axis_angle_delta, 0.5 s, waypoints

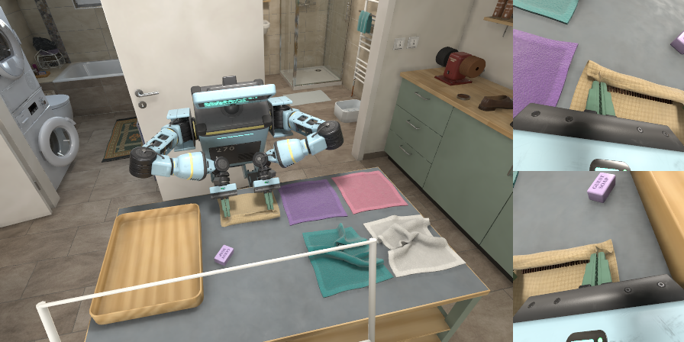R 491 -95 28, 73 0 -68, 1 -100 0, 2. L 494 90 25, 72 0 -69, -1 -100 0, 1. Base. Camera 1389 -112 910, -79 13 -60, 20 98 -4

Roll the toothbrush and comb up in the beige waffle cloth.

right position: -0.5 -0.1 -0.3; rotation: -0.50 0.76 -0.42 0.1; gripper: 0.0
left position: -0.5 0.0 -0.1; gripper: 0.0
base: 0.0 0.0 0.0
